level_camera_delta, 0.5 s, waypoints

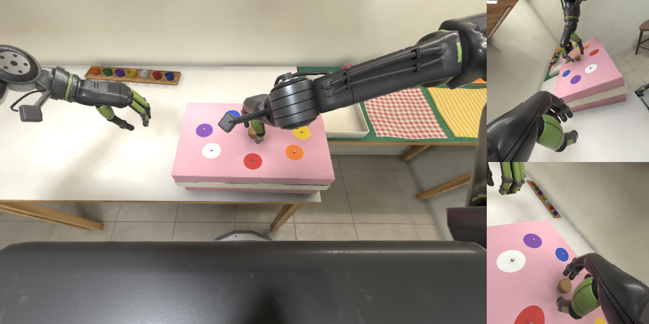R 28 415 314, 0 100 1, -33 -1 95, 41, tips 15 19 124, 24 75 125, 6 75 125, -10 40 66, -21 39 59. L -284 413 335, 14 99 0, -93 13 -34, 25, tips 15 -27 125, 21 -66 125, 4 -67 125, -13 -67 122, -27 -69 109. Base. Head 0 62. Camera 568, 0 88 47, 100 0 0

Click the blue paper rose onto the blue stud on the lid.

R501483501500500500502t500499500i500501500m500501500r500500500l500500500 L500500500500500500501t500500499i500500500m500499500r500500500l500501501 B500500500
